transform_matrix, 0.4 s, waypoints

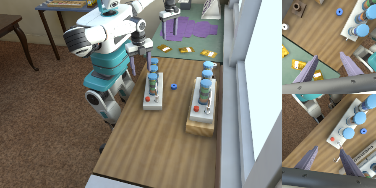R 329 -155 280, 0 2 -100, 68 73 1, 74. L 320 286 273, 0 0 -100, -57 -82 0, 74. Base. Camera 795 -985 946, -38 65 -66, 89 45 -7
right matrix: -0.735 0.678 -0.003 0.329 0.678 0.735 0.016 -0.155 0.013 0.010 -1.000 0.280; gripper: 0.074
left matrix: 0.823 -0.568 -0.001 0.320 -0.568 -0.823 0.000 0.286 -0.001 0.000 -1.000 0.273; gripper: 0.074
base: 0.000 0.000 0.000

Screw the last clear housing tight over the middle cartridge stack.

right matrix: -0.741 0.672 -0.003 0.342 0.672 0.741 0.006 -0.249 0.006 0.003 -1.000 0.280
left matrix: 0.820 -0.572 0.001 0.319 -0.572 -0.820 0.000 0.286 0.000 -0.001 -1.000 0.273
